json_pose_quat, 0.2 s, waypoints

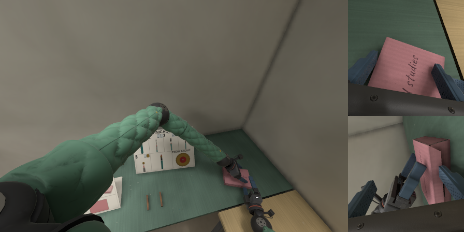R 626 -277 78, 98 17 -13, -13 -2 -99, 106. L 705 -261 45, 13 -76 -64, -97 -24 9, 93. Base. Camera 143 23 910, 73 26 -64, 33 -94 -1
{"right": {"position": [0.626, -0.277, 0.078], "rotation": [0.504, -0.575, 0.483, -0.426], "gripper": 0.106}, "left": {"position": [0.705, -0.261, 0.045], "rotation": [0.292, 0.727, -0.542, 0.305], "gripper": 0.093}, "base": [0.000, 0.000, 0.000]}

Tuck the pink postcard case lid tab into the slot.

{"right": {"position": [0.632, -0.275, 0.076], "rotation": [0.504, -0.575, 0.484, -0.426]}, "left": {"position": [0.704, -0.261, 0.042], "rotation": [0.280, 0.721, -0.551, 0.312], "gripper": 0.092}}
